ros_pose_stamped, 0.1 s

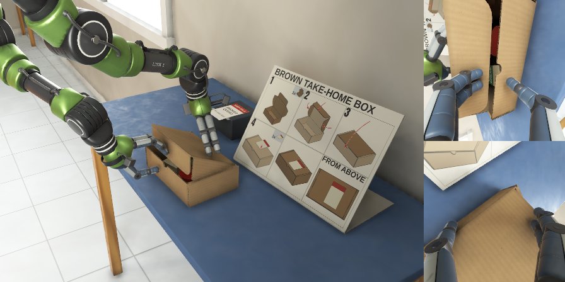R 583 42 913, 13 -45 -88, -20 -89 42, 126, tips 0 -76 145, 12 74 146, -12 71 147. L 434 43 899, 87 17 -46, -45 -11 -89, 40, tips 0 29 145, 12 -28 147, -12 -27 146. Base. Camera 282 -988 1528, 25 84 -49, 96 -29 -1
right_pose: {position: {x: 0.5827, y: 0.0416, z: 0.9127}, orientation: {x: 0.967, y: -0.083, z: 0.085, w: 0.225}}
right_gripper: {position: 0.1261}
right_thumb: {thumb_x: 0.0000, thumb_y: -0.0755, thumb_z: 0.1453}
right_index: {index_x: 0.0115, index_y: 0.0740, index_z: 0.1463}
right_middle: {middle_x: -0.0115, middle_y: 0.0714, middle_z: 0.1474}
left_pose: {position: {x: 0.4337, y: 0.0433, z: 0.8991}, orientation: {x: -0.666, y: 0.535, z: -0.336, w: 0.397}}
left_gripper: {position: 0.0398}
left_thumb: {thumb_x: 0.0000, thumb_y: 0.0294, thumb_z: 0.1453}
left_index: {index_x: 0.0115, index_y: -0.0282, index_z: 0.1467}
left_middle: {middle_x: -0.0115, middle_y: -0.0269, middle_z: 0.1463}
base: {forward: 0.0000, left: 0.0000, turn_left: 0.000}

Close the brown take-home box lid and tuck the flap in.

right_pose: {position: {x: 0.5804, y: 0.0392, z: 0.9045}, orientation: {x: 0.971, y: -0.114, z: 0.065, w: 0.201}}
right_thumb: {thumb_x: 0.0000, thumb_y: -0.0754, thumb_z: 0.1454}
right_index: {index_x: 0.0115, index_y: 0.0739, index_z: 0.1463}
right_middle: {middle_x: -0.0115, middle_y: 0.0704, middle_z: 0.1484}
left_pose: {position: {x: 0.4274, y: 0.0405, z: 0.8836}, orientation: {x: -0.667, y: 0.536, z: -0.336, w: 0.395}}
left_gripper: {position: 0.0402}
left_thumb: {thumb_x: 0.0000, thumb_y: 0.0297, thumb_z: 0.1455}
left_index: {index_x: 0.0115, index_y: -0.0284, index_z: 0.1465}
left_middle: {middle_x: -0.0115, middle_y: -0.0279, middle_z: 0.1463}
